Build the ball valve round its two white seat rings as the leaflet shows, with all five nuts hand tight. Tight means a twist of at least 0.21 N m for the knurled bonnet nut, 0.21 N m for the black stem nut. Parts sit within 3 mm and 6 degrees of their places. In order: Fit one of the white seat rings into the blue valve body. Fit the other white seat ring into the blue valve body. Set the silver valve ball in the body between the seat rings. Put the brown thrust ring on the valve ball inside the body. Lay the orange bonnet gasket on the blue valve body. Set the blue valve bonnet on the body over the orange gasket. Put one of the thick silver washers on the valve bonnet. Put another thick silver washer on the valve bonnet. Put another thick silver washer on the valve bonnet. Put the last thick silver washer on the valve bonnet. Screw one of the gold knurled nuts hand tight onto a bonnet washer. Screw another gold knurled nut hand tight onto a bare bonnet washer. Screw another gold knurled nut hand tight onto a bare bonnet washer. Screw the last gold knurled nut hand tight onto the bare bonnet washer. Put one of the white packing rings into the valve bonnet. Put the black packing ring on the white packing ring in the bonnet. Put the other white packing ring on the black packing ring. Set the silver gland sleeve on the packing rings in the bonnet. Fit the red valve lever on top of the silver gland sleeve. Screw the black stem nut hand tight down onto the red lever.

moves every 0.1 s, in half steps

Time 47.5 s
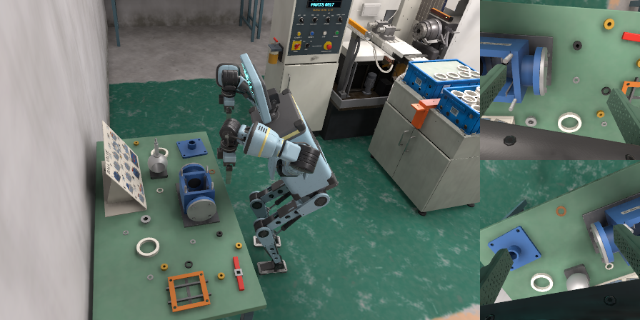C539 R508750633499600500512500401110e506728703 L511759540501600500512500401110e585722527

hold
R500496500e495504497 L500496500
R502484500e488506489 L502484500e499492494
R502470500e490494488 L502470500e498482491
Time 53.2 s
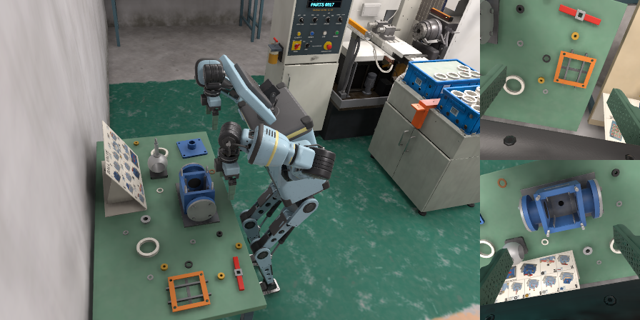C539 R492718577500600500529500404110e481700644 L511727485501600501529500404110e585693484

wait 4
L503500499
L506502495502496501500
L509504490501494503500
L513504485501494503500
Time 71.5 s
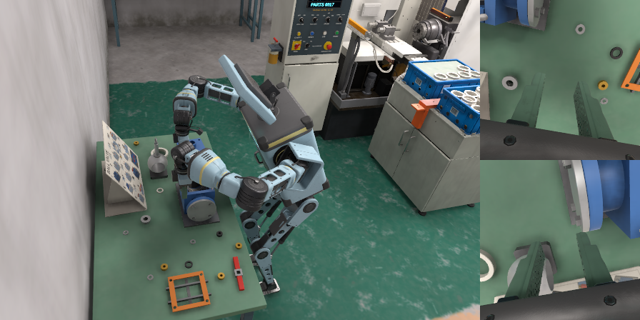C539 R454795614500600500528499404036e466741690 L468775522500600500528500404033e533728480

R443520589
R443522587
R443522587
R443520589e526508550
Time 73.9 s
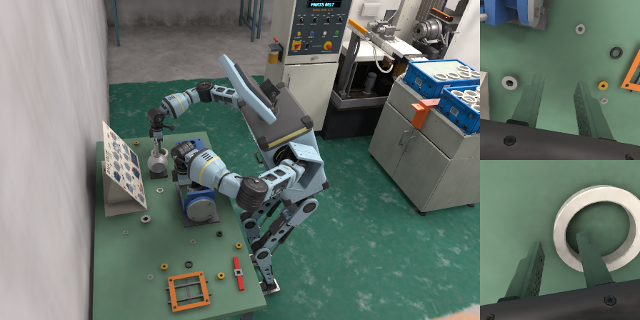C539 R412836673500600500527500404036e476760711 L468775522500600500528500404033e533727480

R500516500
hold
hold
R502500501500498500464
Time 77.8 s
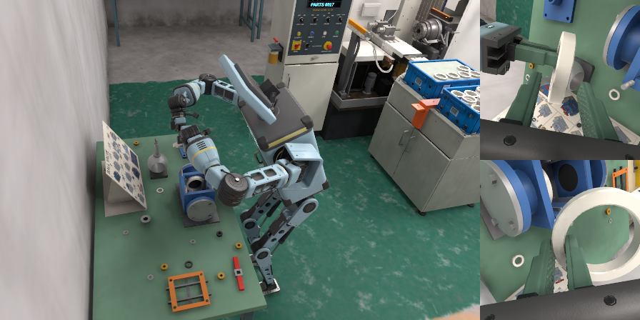C539 R456778607519571432520430432013e477750714 L461762592480570568520571433040e516736493

hold
L500500500
L500500500500500500460
hold
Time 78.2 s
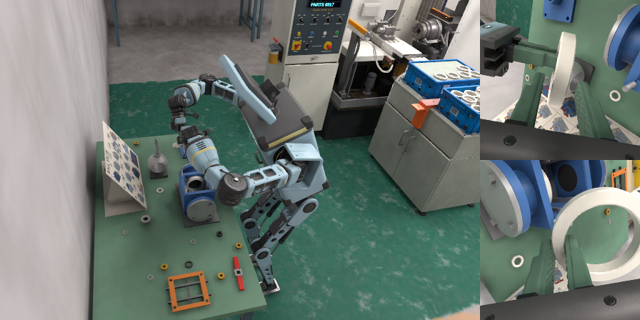C539 R456778607520571432520429432013e477750714 L461763594480570568520571433027e516737493

hold
hold
hold
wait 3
R500500500500500500520
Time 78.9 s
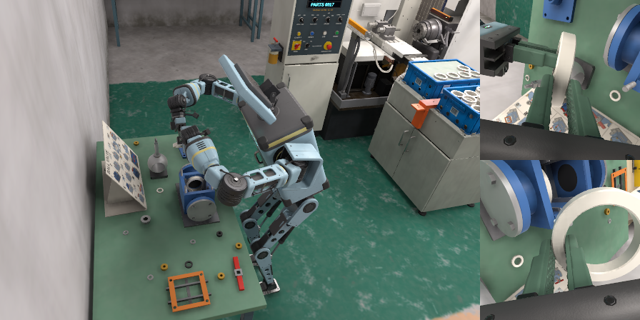C539 R456778607520571432520429432013e477750714 L461763594480570568520571433016e516737493

hold
hold
hold
R497490510
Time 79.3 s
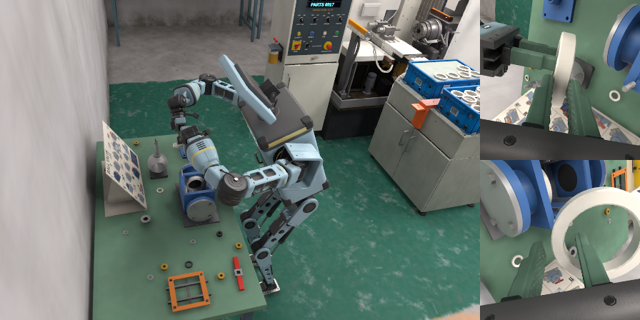C539 R456778607520571432520429432033e477750714 L461764594480570568520571432016e516737493

R492470527
R486464538508500502500 L505494497492500498500
R482472538523500505500e499466497 L510486488481500494500
R475484534533500508500e489458482 L521498473464500489500e502444521
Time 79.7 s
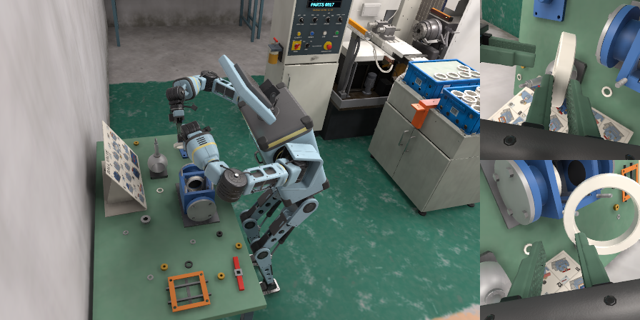C539 R453771615517578440521438425033e478745715 L462762592483578560522563425016e516733495

R468494528535500509500 L538530453446500485500e502436528
R463502524534500511511 L547552443436500482500e499444529
R459508523534500511500 L548560440435500480500e492454539
R455504522534500511500 L543550444441500481500e492460537
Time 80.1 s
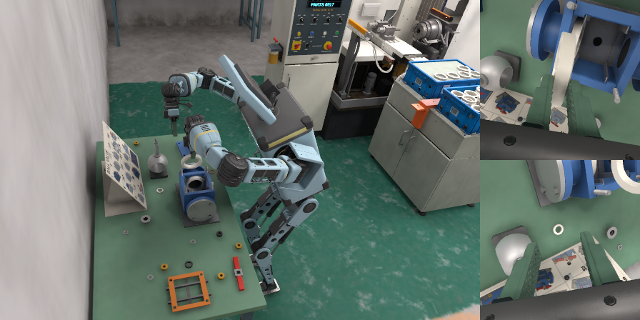C539 R445771619511591459525458413044e474738708 L471771581493597524527525407016e515721501

R457508522535500509500 L535542456454500486500
R457504522535500509500 L522524471471500493500
R457504522534500511500
R462504522532498510500 L503500497496500499500
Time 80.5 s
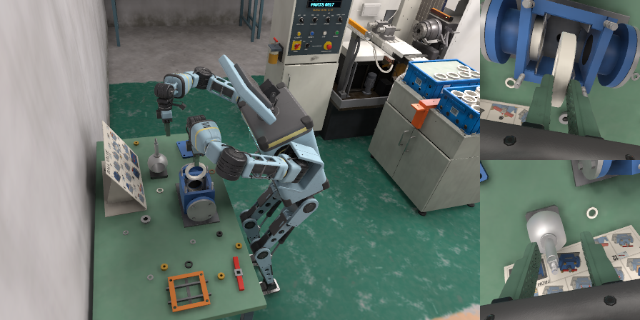C539 R435772625504599488527487405044e470733699 L476777574500600500528500404016e514717506

R467502519529498509500
R476502511521500507500
R490502505 L499500502
hold
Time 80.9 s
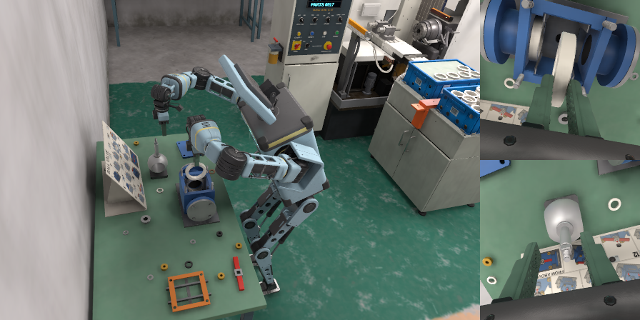C539 R431773627500600500528500404044e468731693 L476777574500600500528500404016e514717507

hold
hold
R475510492 L509506478
R454522488 L519510453
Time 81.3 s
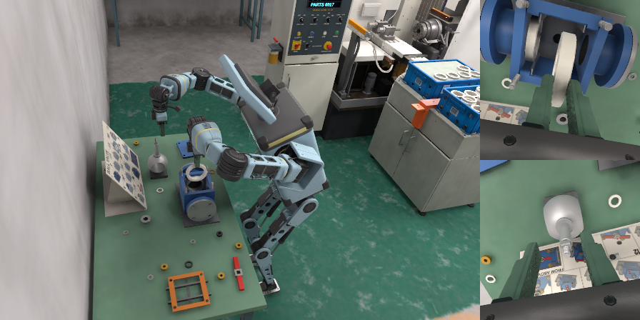C539 R427774627500600500527500404044e468731692 L478778571500600500528500404016e514718505

R452534485 L521512446
R462540488 L519512453
R481546494 L510508474
R494550500 L504504493
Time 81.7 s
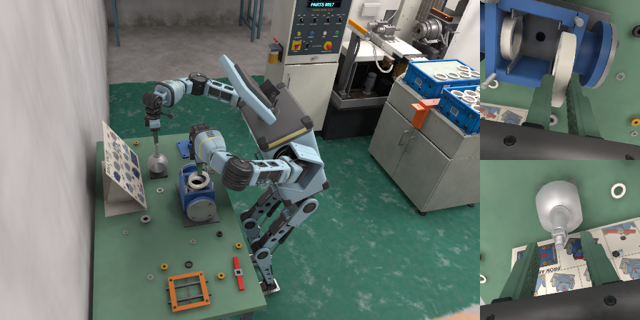C539 R420783624501600500528500404044e465736686 L481780563500600500528500404016e519720496

R499552502e498516506 L500518500e498502499
R500552500 L500536500e496508501
R501548498 L500544500
R502544501500500500460 L500546500
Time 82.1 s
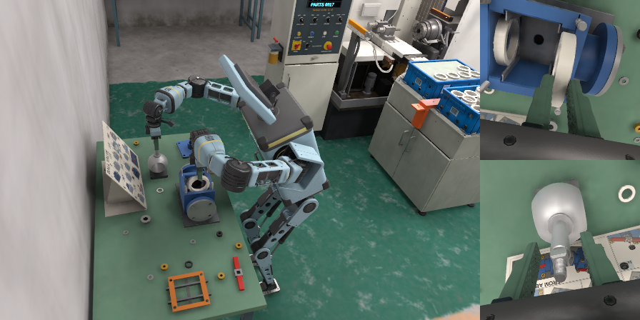C539 R420795624500600500528500404044e465740687 L481788563500600500528500404016e519722496

R500524500500500500460 L500546500
R500508500500500500460 L500546500
R500500500499500502470 L500540500
L500534500
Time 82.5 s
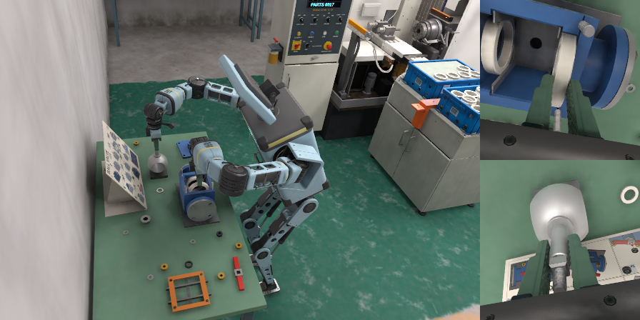C539 R420797624500600500528500404019e465741687 L481798563500600500528500404016e517727496

L500530500
L500528500
L500526500
L500524500e497504501
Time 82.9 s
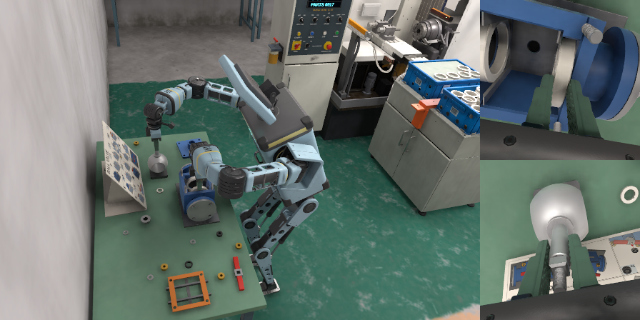C539 R420797624500600500528500404019e465741687 L481804563500600500528500404016e515731496

L502516501
hold
hold
hold
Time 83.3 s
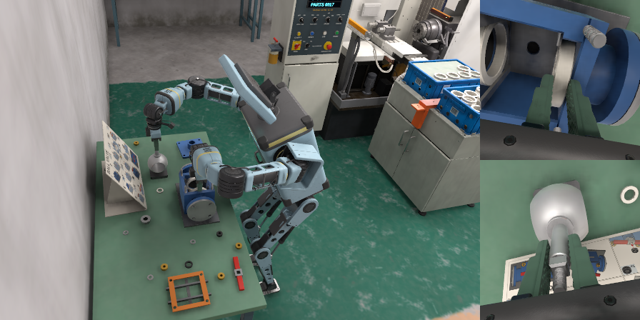C539 R420797624500600500528500404019e465741687 L481806563499600500528500404016e515731496

R500470500 L500500500501500498510
R501438498 L500494500501500498508
R507404490 L501470498500500500500
R521392479 L503446490
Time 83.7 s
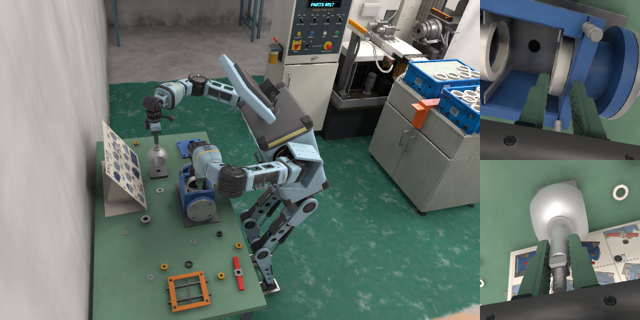C539 R421786624501600500527500404019e465737687 L480803563500600500528500404024e516730496

R541402463 L501442465
R556422448 L498454434500500500510
R565438439 L496486413
R569442434e504462466 L495514402e551514445
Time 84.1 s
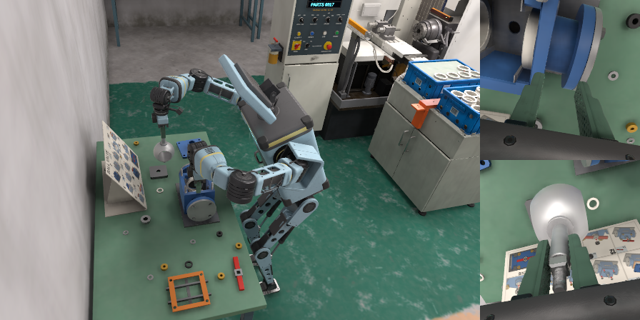C539 R434767612500600500528500404019e466728682 L480795548500600500528500404034e524727487

R573446435e504462459 L494530398e550520447
R572446437e505466458 L494530400e549524450
R571444434e508462454 L496530400e547524456
R571448434e510462449 L496532400e546524460
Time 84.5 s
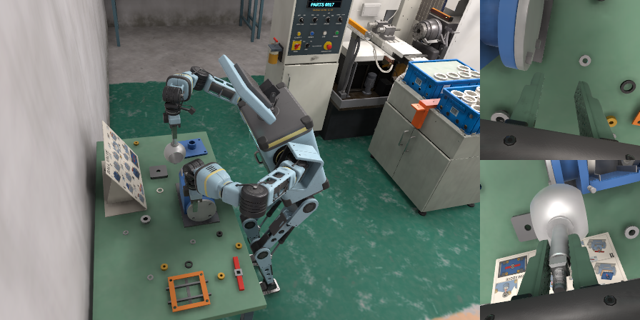C539 R450757598500600500528500404019e467720672 L478801525500600500528500404034e535733476

R570448436e513462445 L496532400e544524468
R570448436e515464444 L494530400e539522470
R573452435e519464439 L494530400e535520475
R573466435e520470441 L495530402e533520481
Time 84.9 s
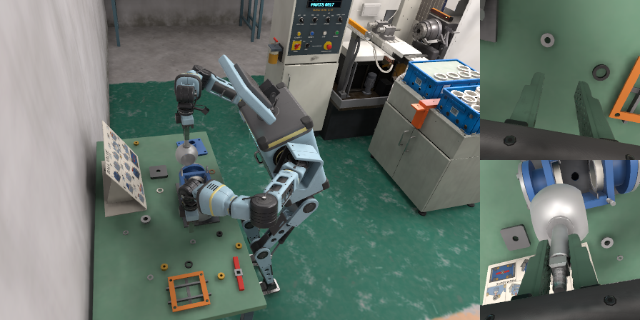C539 R466747583500600500528500404019e470713659 L477808503500600500528500404034e545738470

R567504441e512490449 L496530400e528520484
R555540452e502508461 L494530400e523518486
R532558472e494520479 L493532401e516518490
R512552489e492520493 L493532403e510518495
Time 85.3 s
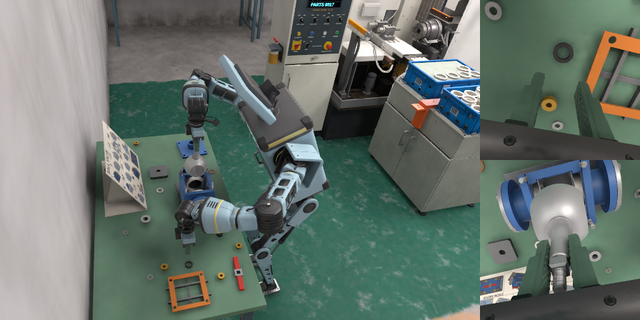C539 R476756574500600500528500404019e471713651 L475815481500600501528500404034e550742467

R502530501e494514500 L496544413e501522498
Re498504499 L496554425
R499496502 L498558453
L498550480
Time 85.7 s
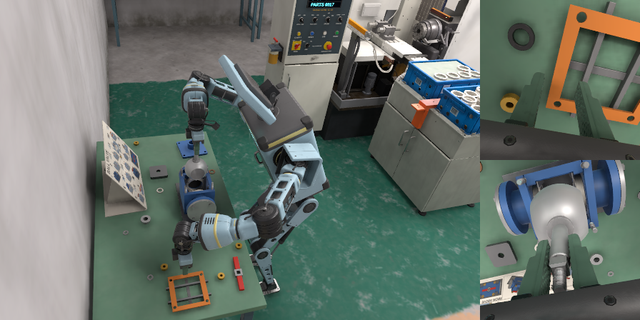C539 R476759574500600500528500404019e470716650 L475827467501600501528500404034e549747467

L499530496
hold
hold
hold
R504516499
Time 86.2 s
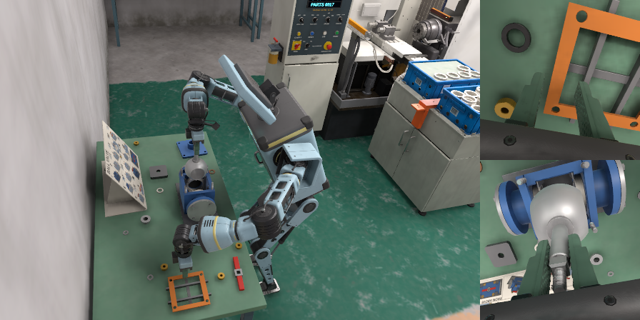C539 R476759574500600500528500404019e470716650 L475829467500600500528500404034e548749468

R508536500
R506546502e491520501
R502546501e493516502
R502548501e492522500
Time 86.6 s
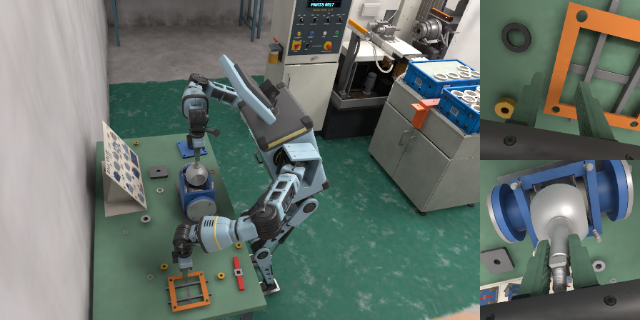C539 R477770574500600500528500404019e468720651 L475829467500600500528500404034e548749468

R502548501e492522498
R502548501e492524500
R502546501e493520502
R502544501e492520498
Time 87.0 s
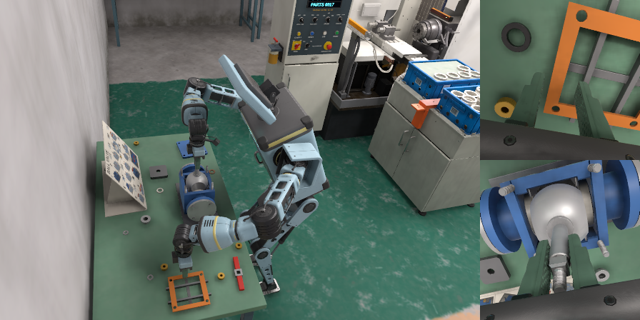C539 R477782574499600500528500404019e466726651 L475829467500600500528500404034e548749468

R500540500e495520494
R502534501e496516501
R502530501e496516499
R502526501e497516497
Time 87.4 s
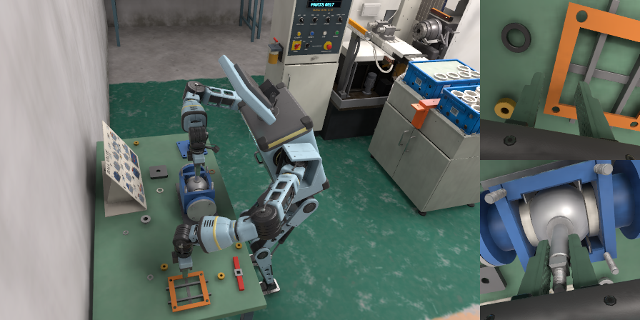C539 R477791574500600500528500404019e465730650 L475829467500600500528500404034e548749468

R502522501e498510499
R502512501e498508499
Re499500502
hold
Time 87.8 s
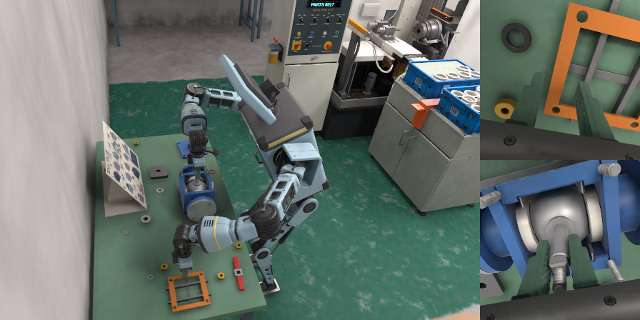C539 R477795574500600500528500404019e465732650 L475830467500600500528500404034e548749468

hold
hold
hold
R500500500501500498516
hold
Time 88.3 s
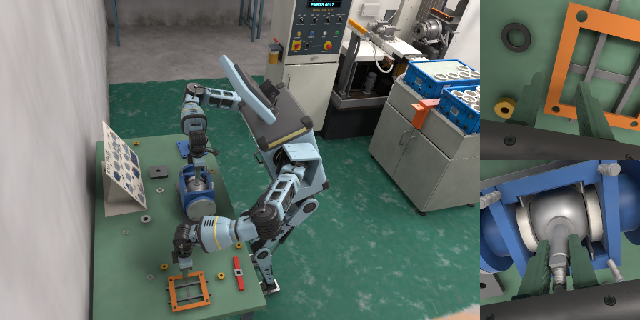C539 R477795574500600500528500404024e465732650 L475829467500600500528500404034e548749468

hold
hold
R499484502
R500452500
